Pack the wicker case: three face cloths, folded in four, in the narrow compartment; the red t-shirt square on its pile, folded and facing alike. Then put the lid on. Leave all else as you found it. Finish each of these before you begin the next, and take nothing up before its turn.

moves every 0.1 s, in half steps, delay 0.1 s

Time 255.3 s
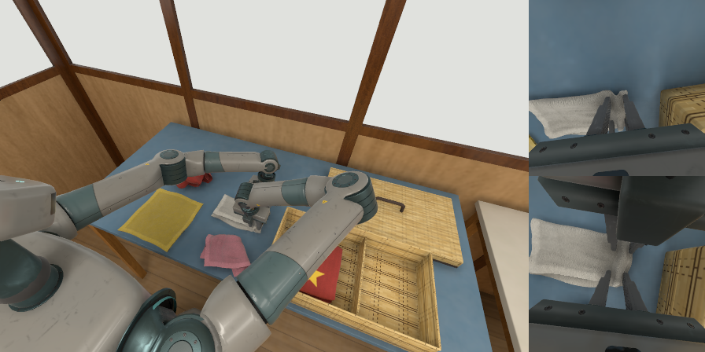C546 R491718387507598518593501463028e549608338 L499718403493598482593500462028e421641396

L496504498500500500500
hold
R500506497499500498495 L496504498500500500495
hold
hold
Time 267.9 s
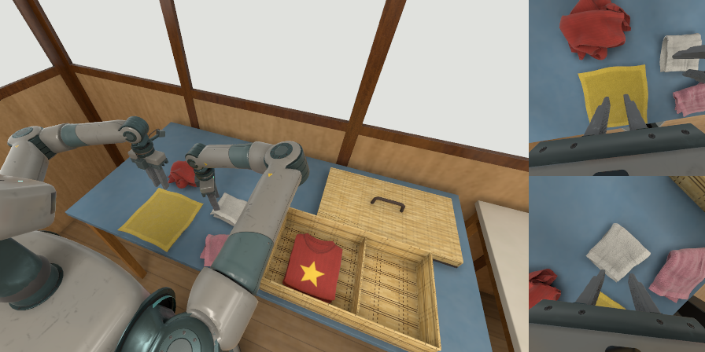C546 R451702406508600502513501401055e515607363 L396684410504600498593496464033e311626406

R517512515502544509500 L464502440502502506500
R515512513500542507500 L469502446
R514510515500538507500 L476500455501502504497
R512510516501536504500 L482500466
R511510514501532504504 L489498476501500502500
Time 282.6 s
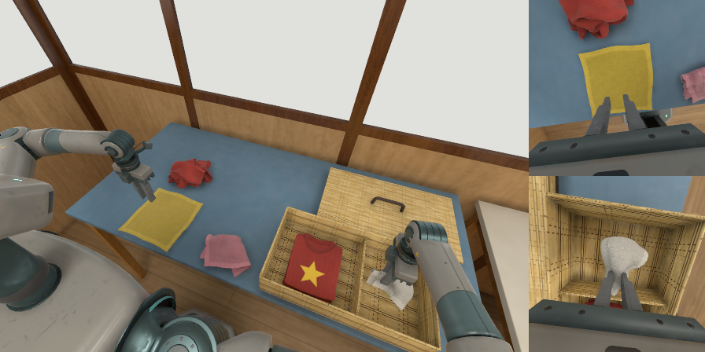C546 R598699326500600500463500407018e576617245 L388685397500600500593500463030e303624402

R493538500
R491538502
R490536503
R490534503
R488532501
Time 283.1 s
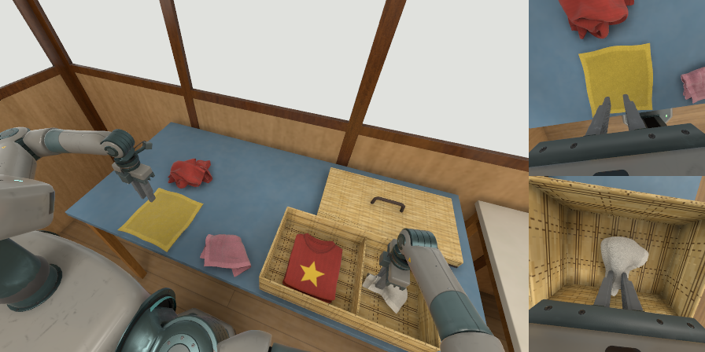C546 R597708327500600500463500407018e577618247 L388685397500600500593500463030e303624402

R488528501
R491522502
R491516502
R494510502
R496506501
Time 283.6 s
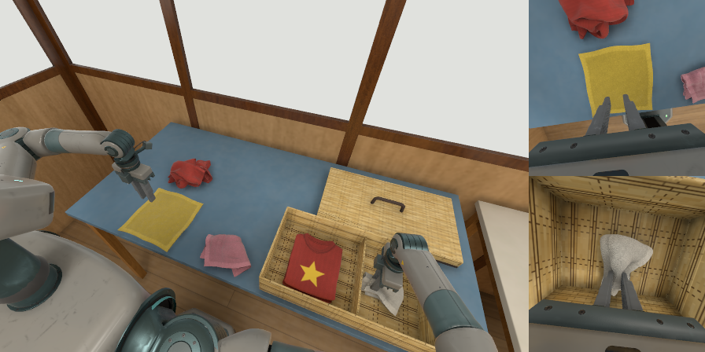C546 R595713327500600500463500407018e577618248 L388685397500600500593500463030e303624402

hold
hold
R500504497
R502506496
R506508495
R510510493
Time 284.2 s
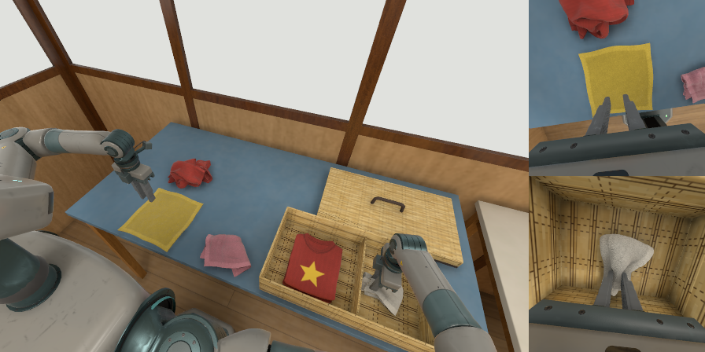C546 R595714327500600500463500407018e577618248 L388685397500600500593500463030e303624402

R512510493
R511510491
hold
R505510494500500500510
R504510495500500500508
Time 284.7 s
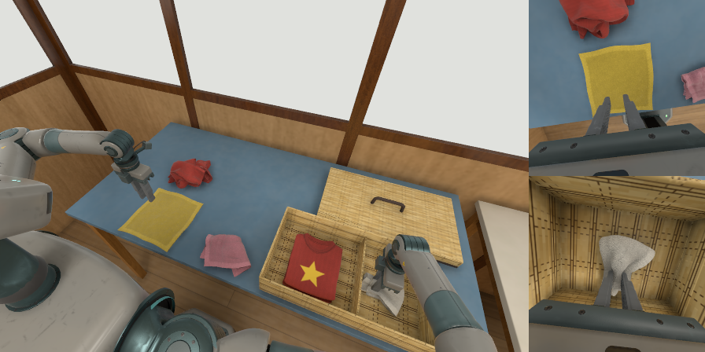C546 R597714327500600501463501407028e577619248 L387685397500600500593500463030e303624402

hold
hold
R500506497499500498505
hold
hold
R499504496
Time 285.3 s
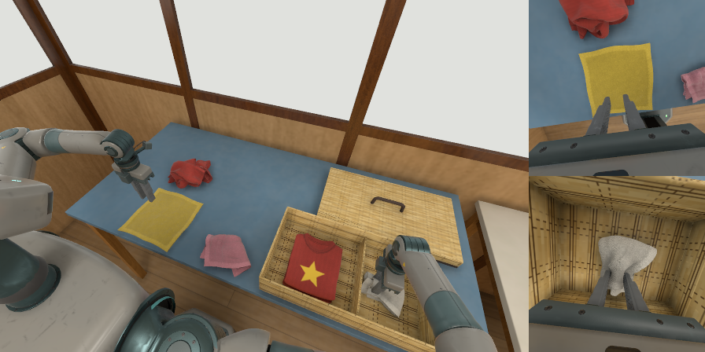C546 R597715327500600501463501407032e577619249 L388685397500600500593500463030e303624402

R499504496500500500506
hold
R500504497500500500506
hold
R499504496500500500506
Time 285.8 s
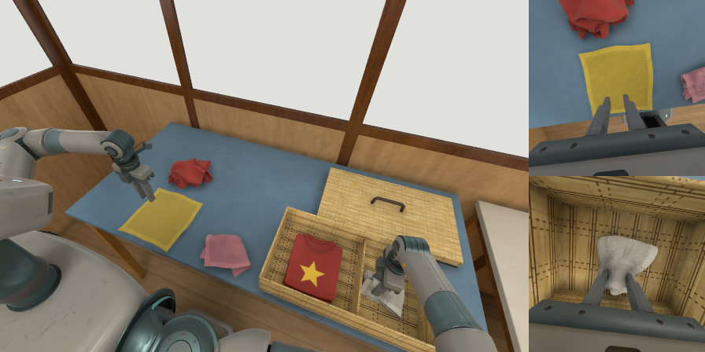C546 R597715327500600501463501407043e577619248 L388685397500600500593500463030e303624402

hold
R498504497500500500506
hold
R499504498500500500507
hold
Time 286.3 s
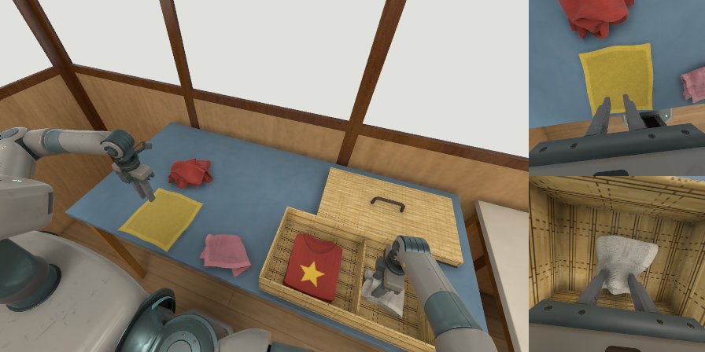C546 R597715327500600501463501407060e577619248 L388685397500600500593500463030e303624402

R499504496500500500506
hold
hold
hold
R498496497
R498488497
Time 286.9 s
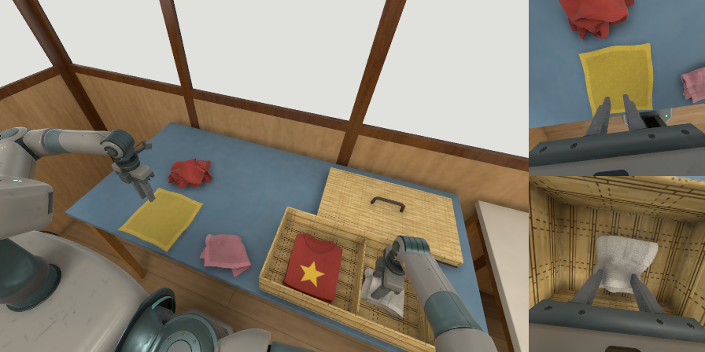C546 R597715327500600501463501407066e577619248 L388685397500600500593500463030e303624402

R499474498
R499460498
R499450498
R498444497
R494442499
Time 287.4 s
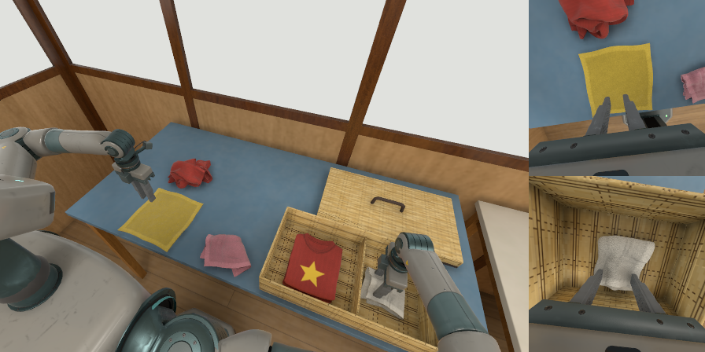C546 R597710326500600501463501407066e577618246 L388685397500600500593500463030e303624402

R491442502
R486438505
R480432507
R475430507
R473430508
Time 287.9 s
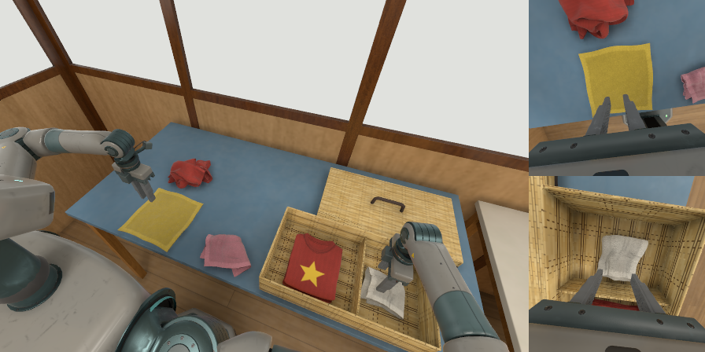C546 R595696327500600501463501407066e576616244 L388685397500600500593500463030e303624402

R473436508e500484507
R476442508e500484510
R479456506e500484507
R485470504
R491482502
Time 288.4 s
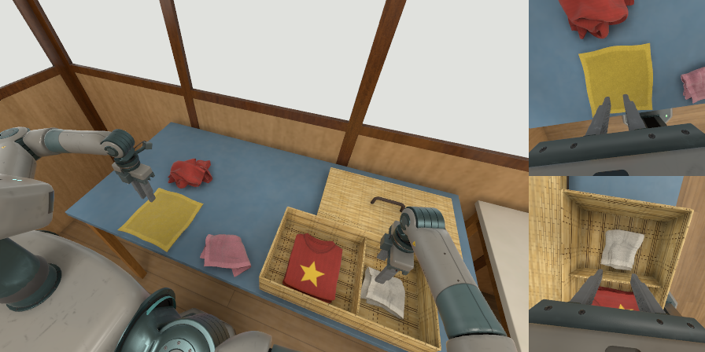C546 R590684329500600501463501407066e576614244 L388685397500600500593500463030e303624402

hold
hold
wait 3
R496496498
R494496499
hold
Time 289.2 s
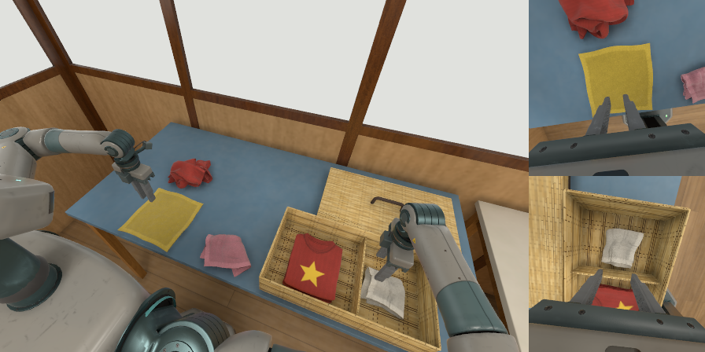C546 R590682329500600501463501407066e576613245 L388685397500600500593500463030e303624402

hold
hold
R493498500500500500497 L505500494
R487498503500500500494 L513502487
R475496507 L526504475
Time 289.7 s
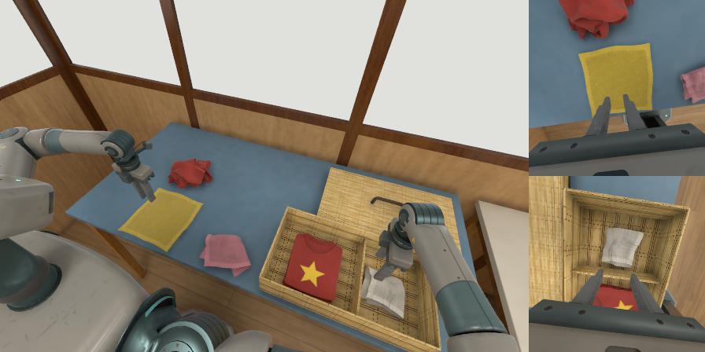C546 R589682330500600501463501407060e576613245 L389685396500600500593500463030e304624402

R465496510500500500497 L539506465
R453496514 L551508455
R442498517500500500497 L564512446
R435498520 L572514437
R426498522500500500497 L580516431
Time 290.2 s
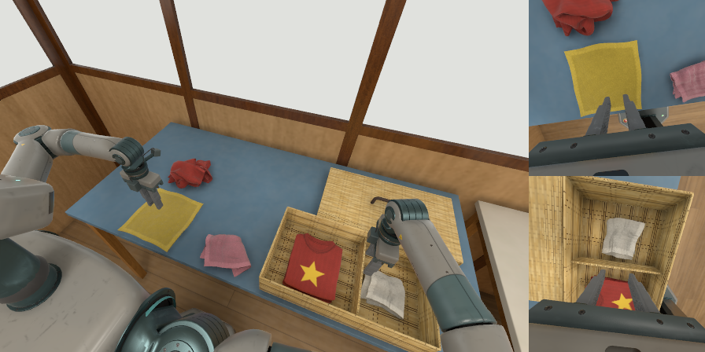C546 R579682333500600501463501407054e577613247 L400687387500600500593500463030e319627409

R417496523 L585516427
R411494525500500500497 L588518425
R408494528 L588520425
R405496528501500502497e503480550 L587520426
R405496528e501474557 L584520428
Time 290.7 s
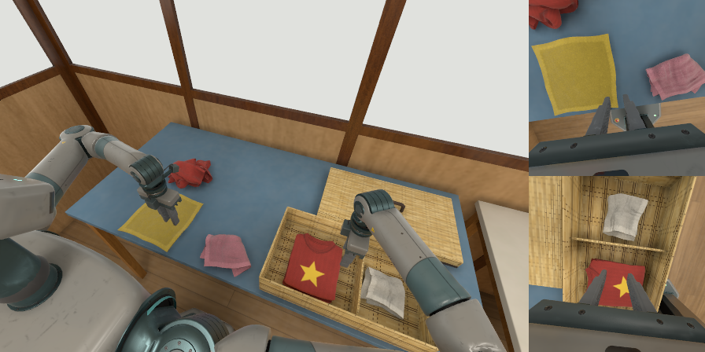C546 R561682339501600500463501407045e578610255 L419691372500600500593500463030e348632416

R402496527501500502497e500476563 L580520433
R405494528e500480566 L572522440
R407496526498500501497e500480568 L564520448
R411496525 L554522456
R415496525500500500497 L548524458
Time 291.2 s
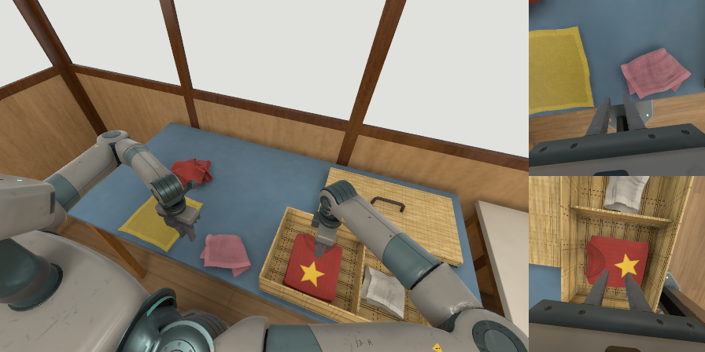C546 R544681344501600500463501407039e578606265 L433695360500600500593500463030e369636416

R421496523501500502500 L546528462
R430496521501500502497 L545532463
R442496517 L543536464
R451496515500500500497 L542538465
R462498509 L541536468
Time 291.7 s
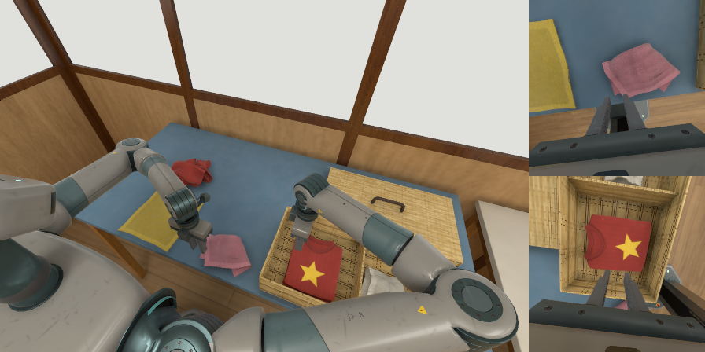C546 R528681349500600500462500407030e576603280 L444703352500600500593500463030e386643412

R474498505 L538534471
R484498502 L530530474
L526526478
L518520484
L511514489
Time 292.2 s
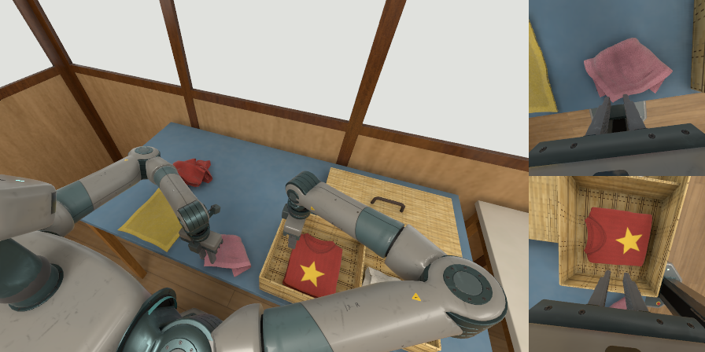C546 R525681350500600500463500407030e576602283 L451709347500600500593500463030e393648409

L505506494
hold
L499500498
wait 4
L496498501
hold
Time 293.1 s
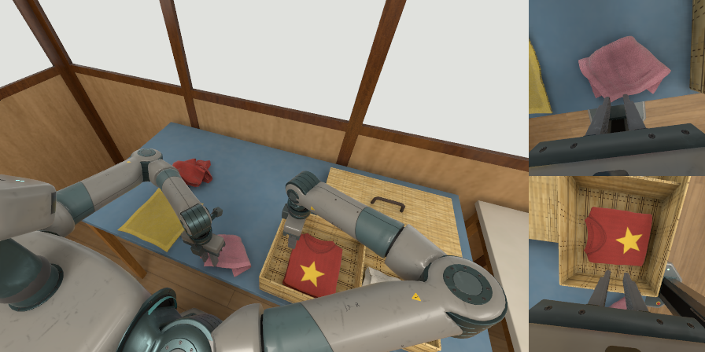C546 R525681350500600500463500407030e576602283 L452711346500600500593500463030e394649407

L496498501
hold
hold
L497504500
L497510500
L494520499
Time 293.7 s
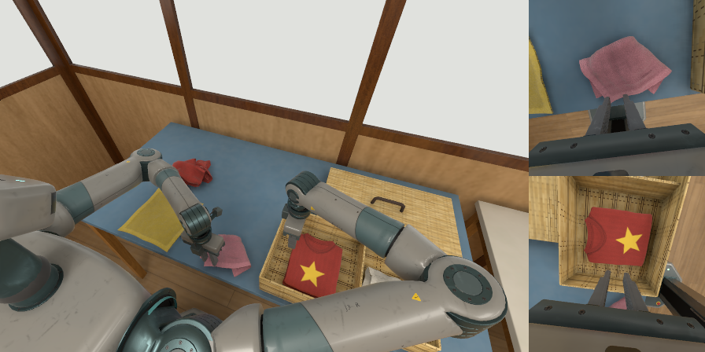C546 R525681350500600500463500407030e576602283 L452711346500600500593500463030e394650408

L494526499
L494530499
L494530499
L496526501
L496520501
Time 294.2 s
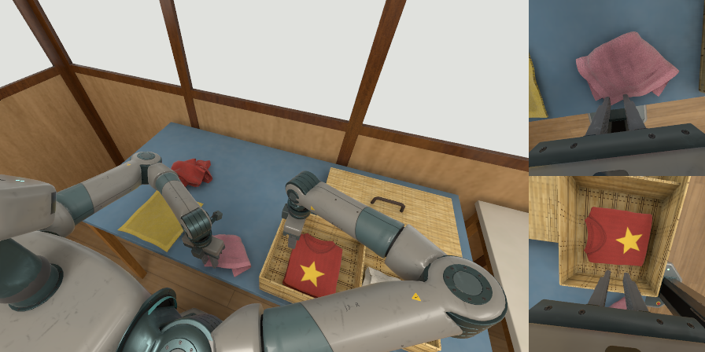C546 R525681350500600500463500407030e576602283 L451717347500600500593500463030e392653407

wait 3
L497504500
hold
hold
L497504500500500500496
hold
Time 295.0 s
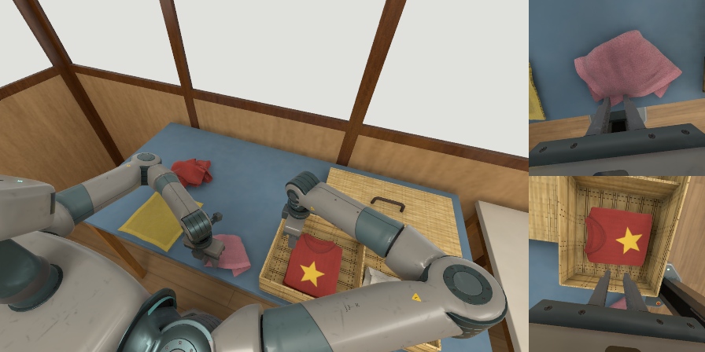C546 R525681350500600500463500407030e576602283 L451719347500600500593500463027e392654407

hold
hold
L499504498500500500495
hold
hold
hold
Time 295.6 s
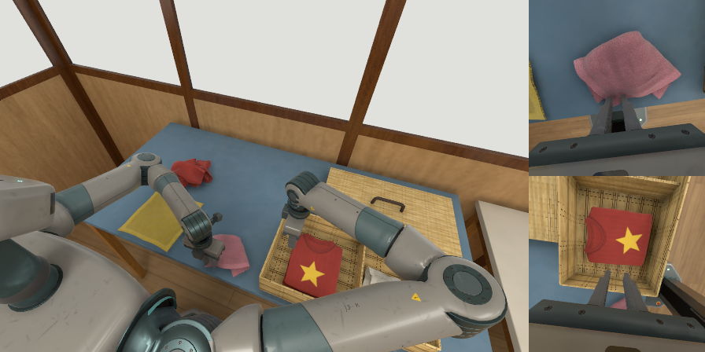C546 R525681350500600500463500407030e576602283 L451719347500600500593500463021e392654407

L496504498499500498495
hold
hold
hold
L499504498498500501496
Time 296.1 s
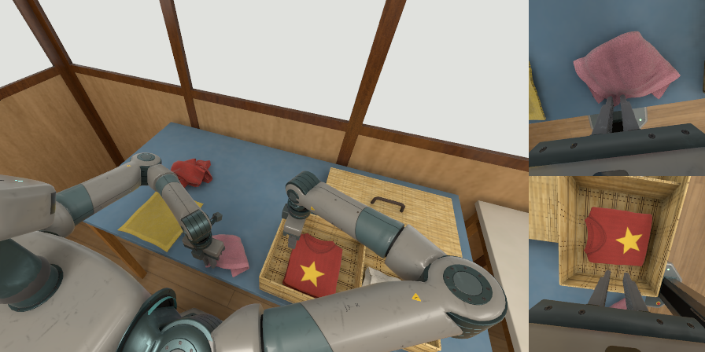C546 R525681350500600500463500407030e576602283 L451719347500600500593500463017e392654407

hold
hold
hold
L499502498500500500493
L499502498500500500493
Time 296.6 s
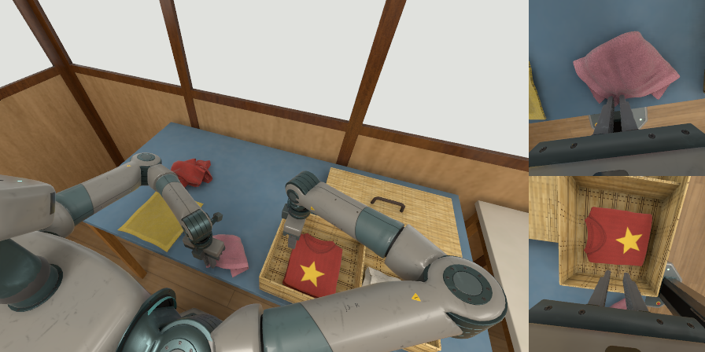C546 R525681350500600500463500407030e576602283 L451719347500600500593500463005e392654407

hold
hold
hold
L497504500499500498490
hold
hold
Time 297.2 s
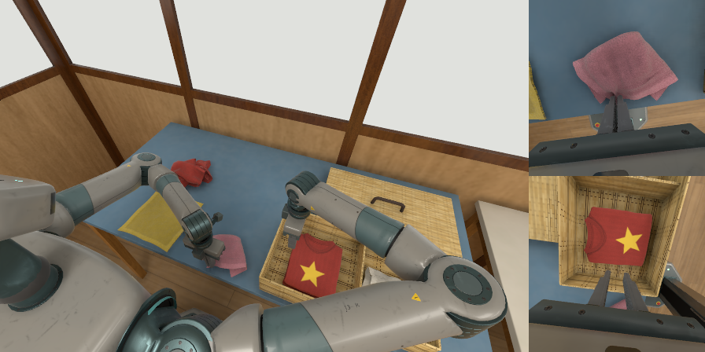C546 R525681350500600500463500407030e576602283 L451719347500600500593500463004e392654407

hold
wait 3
L500496500
L502486503
L506470508
L509452511
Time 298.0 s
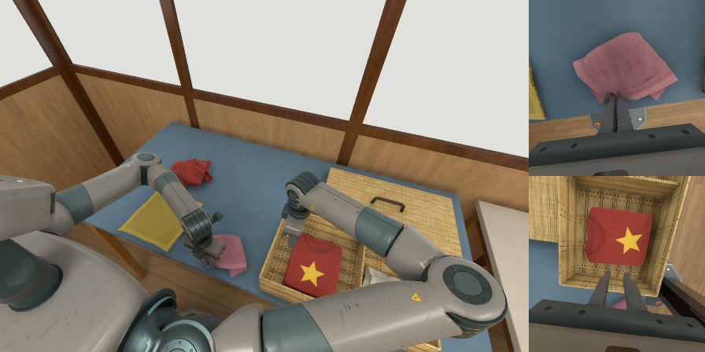C546 R525681350500600500463500407030e576602283 L452718347500600500593500463004e392653407

L512434516
L515422519
R499498498 L517414522
L517408522
L517406522
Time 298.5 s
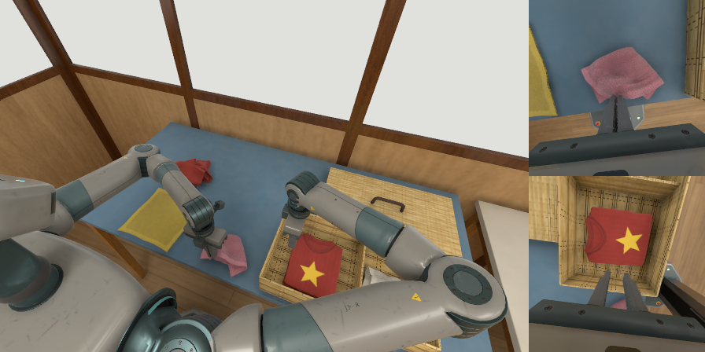C546 R525681350500600500463500407030e576602283 L455703351500600499593500463004e394641410

L515404523
L511408521
L510412520e502418509
L506416518e499402508
Re498494504 L505416516
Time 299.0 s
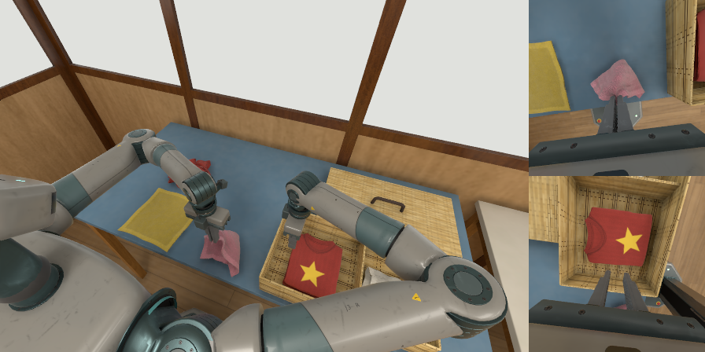C546 R525681350500600500463500407030e576602283 L458684356500600500593500463004e395624412

L504416515
L504410515
L502410516
L502406516e492424496
L501406514e487408493
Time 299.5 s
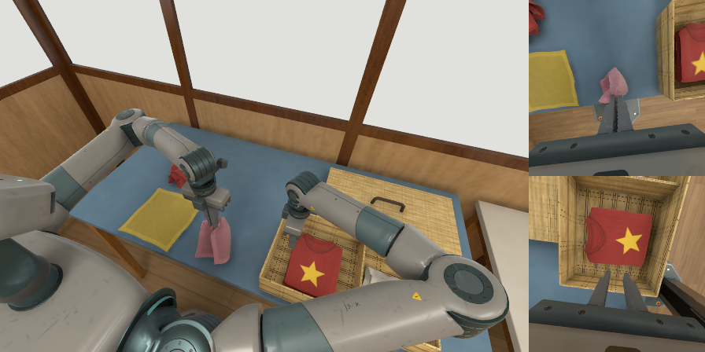C546 R525681350500600500463500407030e575601283 L460665360500600499593500463004e394609412

L501406514e485410491
L500408513
L500412513
L500420513e487434487
L499426511e485426484
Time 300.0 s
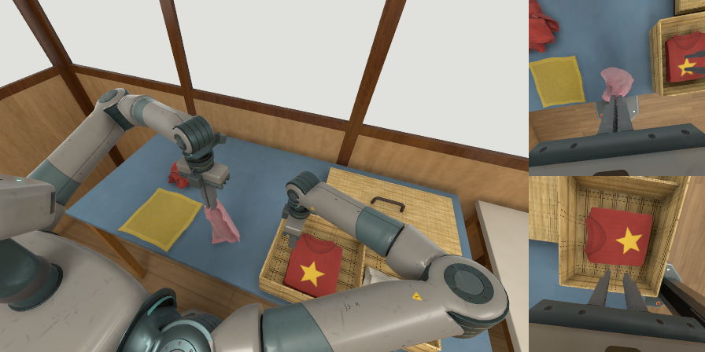C546 R525681350500600500463500407030e575601283 L460646363500600499593500463004e391592410

L499436508e485434484
L498446507
L498460504
L498472504
L498484501
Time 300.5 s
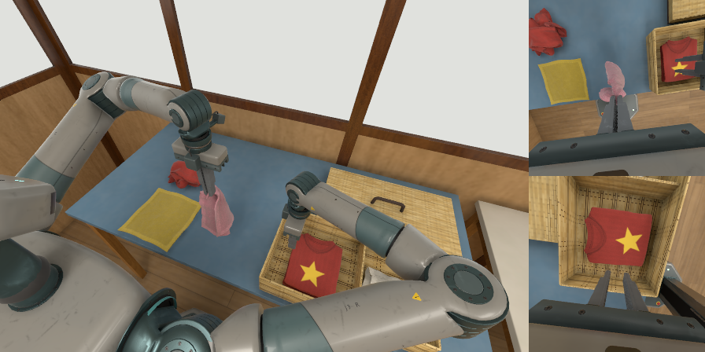C546 R525681350500600500463500407030e575601283 L461635365500600499593500463004e389583408

hold
hold
hold
hold
hold
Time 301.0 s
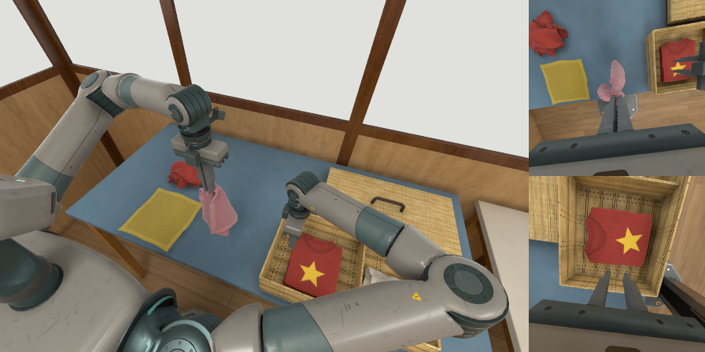C546 R525681350500600500463500407030e575601283 L461633365500600499593500463004e389582407

hold
hold
hold
hold
hold
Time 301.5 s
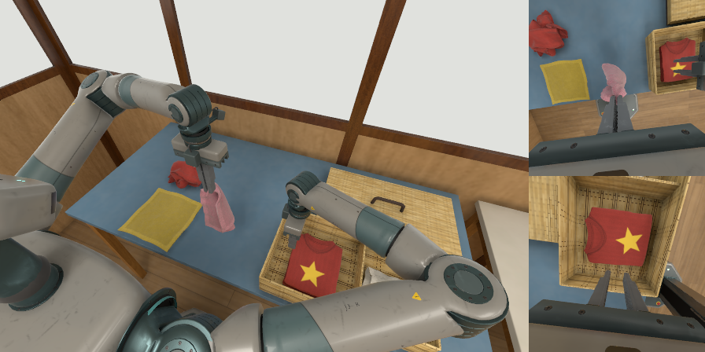C546 R525681350500600500463500407030e575601283 L461633365500600499593500463004e389582407

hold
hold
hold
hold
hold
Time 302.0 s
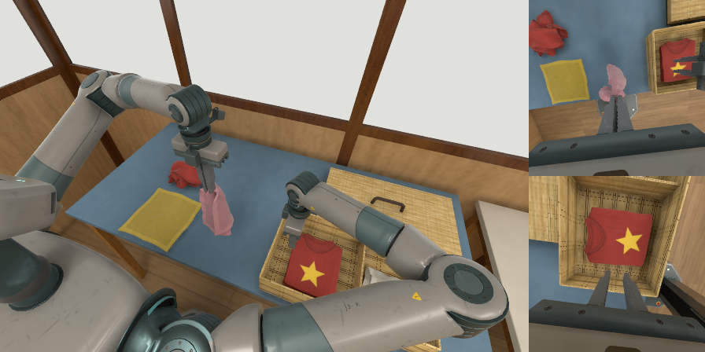C546 R525681350500600500463500407030e575601283 L461633365500600499593500463004e389582407

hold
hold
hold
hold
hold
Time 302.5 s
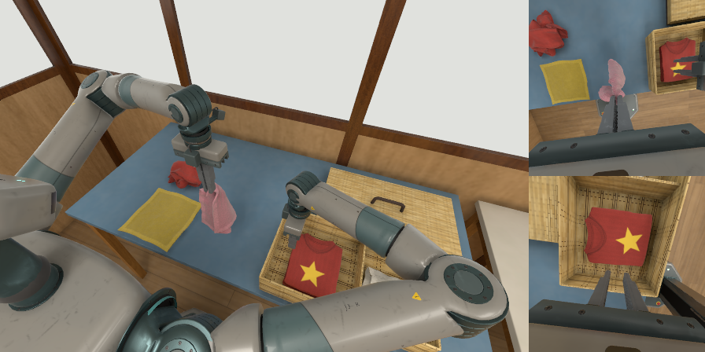C546 R525681350500600500463500407030e575601283 L461633365500600499593500463004e389582407

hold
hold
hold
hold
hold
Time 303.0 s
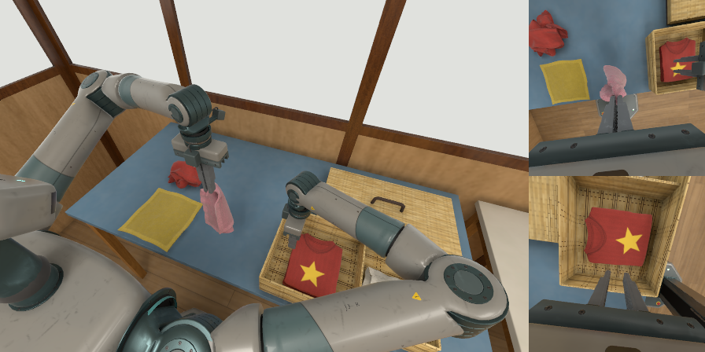C546 R525681350500600500463500407030e575601283 L461633365500600499593500463004e389582407

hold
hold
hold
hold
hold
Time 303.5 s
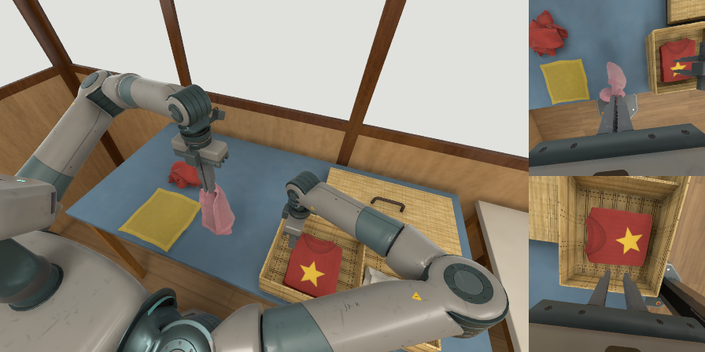C546 R525681350500600500463500407030e575601283 L461633365500600499593500463004e389582407

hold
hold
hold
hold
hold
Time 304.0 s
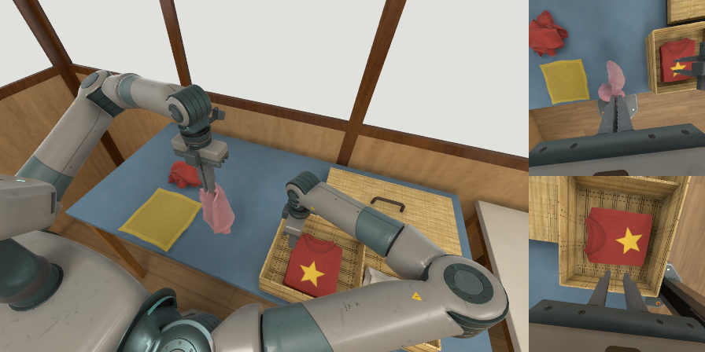C546 R525681350500600500463500407030e575601283 L461633365500600499593500463004e389582407

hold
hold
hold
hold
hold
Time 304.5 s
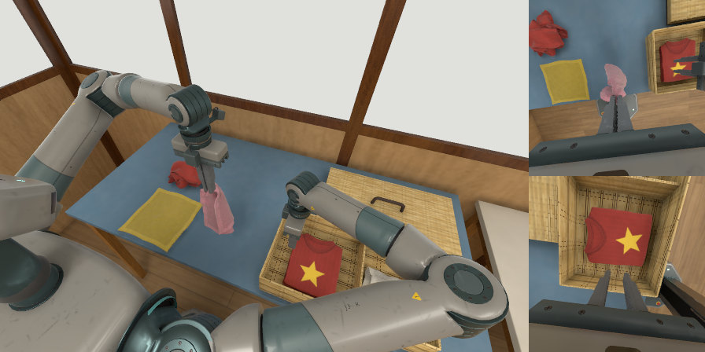C546 R525681350500600500463500407030e575601283 L461633365500600499593500463004e389582407

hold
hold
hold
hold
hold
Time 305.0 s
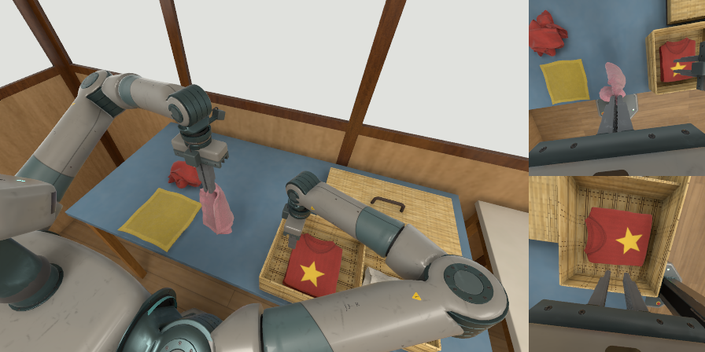C546 R525681350500600500463500407030e575601283 L461633365500600499593500463004e389582407

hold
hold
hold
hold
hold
